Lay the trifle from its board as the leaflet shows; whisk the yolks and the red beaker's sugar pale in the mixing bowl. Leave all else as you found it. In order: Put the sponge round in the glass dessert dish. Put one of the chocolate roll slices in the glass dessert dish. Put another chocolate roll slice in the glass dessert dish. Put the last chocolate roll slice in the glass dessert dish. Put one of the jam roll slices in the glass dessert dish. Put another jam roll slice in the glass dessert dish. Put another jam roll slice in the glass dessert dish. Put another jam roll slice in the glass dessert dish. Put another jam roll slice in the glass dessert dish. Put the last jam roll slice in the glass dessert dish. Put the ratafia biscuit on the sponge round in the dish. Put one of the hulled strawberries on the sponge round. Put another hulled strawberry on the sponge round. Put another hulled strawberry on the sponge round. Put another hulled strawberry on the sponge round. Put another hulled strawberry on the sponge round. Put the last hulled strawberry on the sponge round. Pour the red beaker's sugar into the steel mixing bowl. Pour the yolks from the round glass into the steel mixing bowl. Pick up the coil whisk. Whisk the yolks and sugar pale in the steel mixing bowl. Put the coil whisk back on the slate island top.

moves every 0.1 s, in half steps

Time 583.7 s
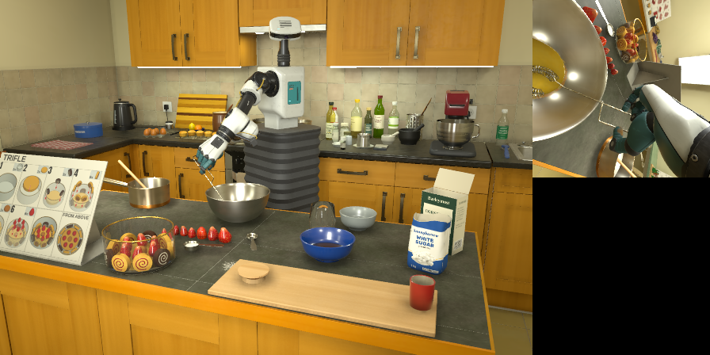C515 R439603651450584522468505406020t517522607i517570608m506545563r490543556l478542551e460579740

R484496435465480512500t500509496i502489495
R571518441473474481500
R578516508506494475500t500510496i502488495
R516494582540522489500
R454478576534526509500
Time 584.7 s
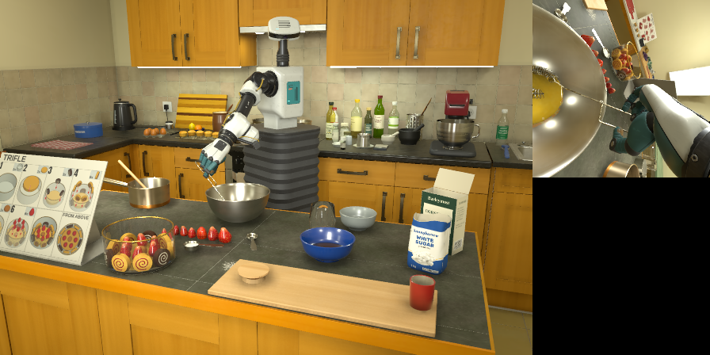C515 R445605642453588506478494403020t517522607i517569608m506545563r490543556l478542551e461581741

R472482589542528500500
R429476525507512521500
R438482454470490527500
R520504432465478501500t501508496i502489496
R582518464486480477500t501510496i502488495
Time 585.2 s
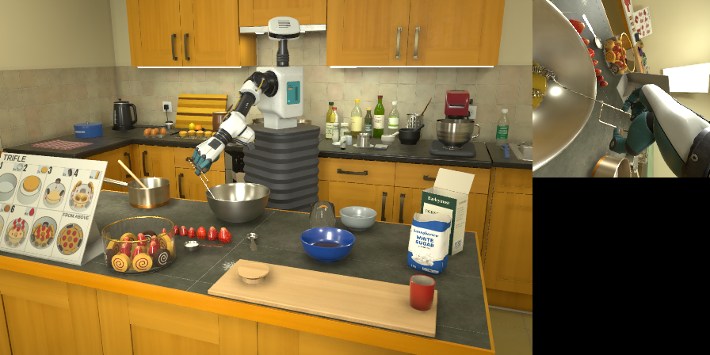C515 R438603643447584508474493404020t517522607i517570608m506545563r490543556l478542551e460580741

R556506537521504479500
R489488592545526495500
R437476548518518516500
R425478470477496528500
R491498433463480511500t500508497i502490496
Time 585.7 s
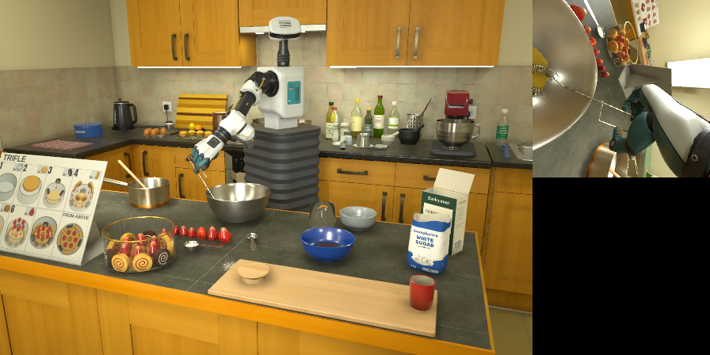C515 R436602646445583513471496404020t517522607i517569608m506545563r490543556l478542551e458579741

R575518448476476481500t500509496i502489495
R573512515510496476500t500510496i502488495
R508492585544524490500
R448478570532524510500
R421474491487502527500
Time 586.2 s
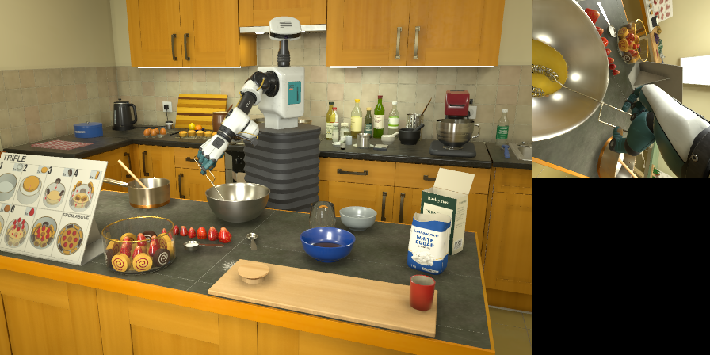C515 R440603651451584523468507406020t517522607i517570608m506545563r490543556l478542551e460579740

R465490439464484518500
R559516437469476488500t500509497i502489496
R582518492500490475500t500510496i502488495
R532498567535516485500
R465480585540526503500
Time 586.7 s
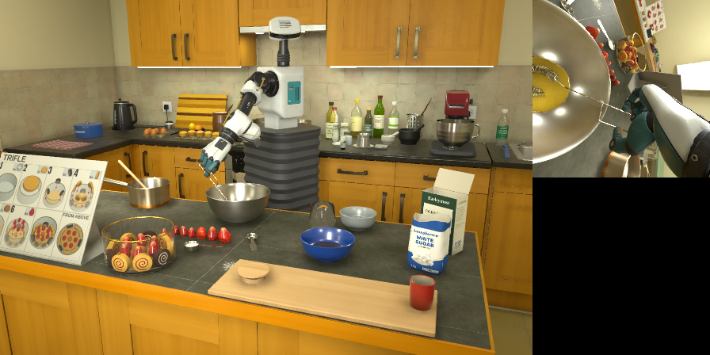C515 R445605649455587521470507405020t517522607i517569608m506545563r490543556l478542551e462580740

R426474519501510524500
R444484451469488525500
R529508432466476497500t500509496i502489495
R584520471489482474500t500510496i502488495
R551504546526508480500
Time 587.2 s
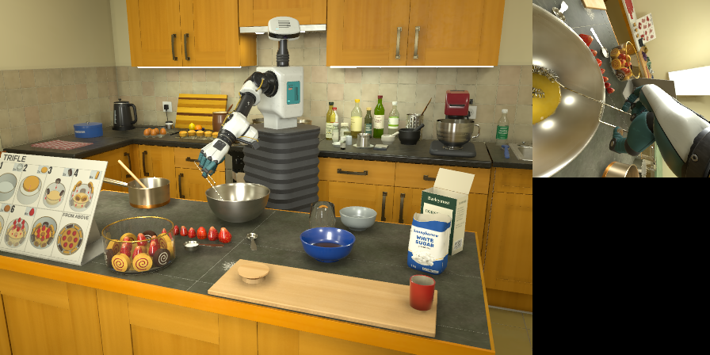C515 R446605642454588507477496403020t517522607i517569608m506545563r490543556l478542551e461581741

R485486593545526498500
R437476542515516519500
R428480464474494528500
R501500432465480507500t500508496i502490496
R580518453479478479500t500509496i502489495
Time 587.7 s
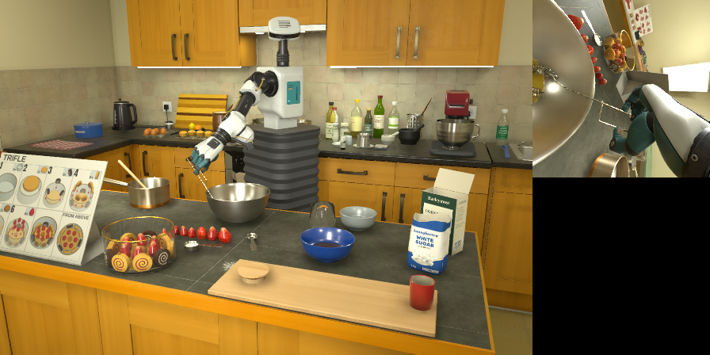C515 R440604642448585507476493403020t517522607i517570608m506545563r490543556l478542551e459579741

R571510520513500476500t500510496i502488495
R502490588545524492500
R444476563527522513500
R420476484484500530500
R475494438465482515500t500509496
